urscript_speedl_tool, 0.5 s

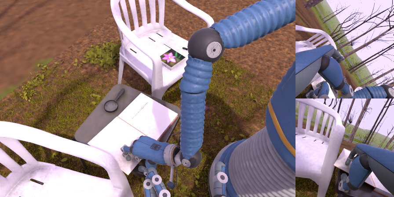R -67 1001 407, -37 93 0, -77 -31 56, 27, tips 29 38 176, 30 112 178, 11 70 120, -19 65 107. L 100 576 208, -12 -6 99, 99 3 12, 154, tips 26 17 196, 37 -167 199, 7 -168 200, -22 -169 194. Camera 1483, 0 78 62, 100 0 0

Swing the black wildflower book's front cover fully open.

speedl(in_tool([0.017, -0.028, -0.067, 0.00, 0.00, 0.00]), a=5) # right
rq_move(210) # right
set_thumb([0.000, 0.000, 0.000]) # right
set_index([-0.002, 0.000, 0.002]) # right
set_middle([0.000, 0.000, 0.000]) # right
set_ring([0.000, 0.000, 0.000]) # right
speedl(in_tool([0.000, 0.000, 0.000, 0.00, 0.00, 0.00]), a=5) # left
rq_move(0) # left
set_thumb([0.000, 0.000, 0.000]) # left
set_index([0.000, 0.000, 0.000]) # left
set_middle([0.000, 0.000, 0.000]) # left
set_ring([0.000, 0.000, 0.000]) # left
